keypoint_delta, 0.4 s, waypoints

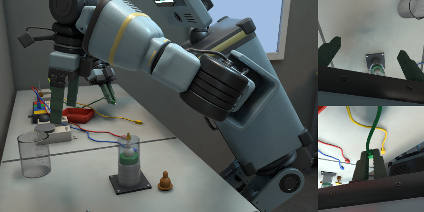R -181 326 1173, 40 85 -34, 51 11 86, 10. L -198 198 640, -17 99 -1, -2 1 100, 110. Base. Camera 1273, 0 29 96, 100 -1 0

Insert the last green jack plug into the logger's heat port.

R470450507461522527444523512 L500500500 B500500500
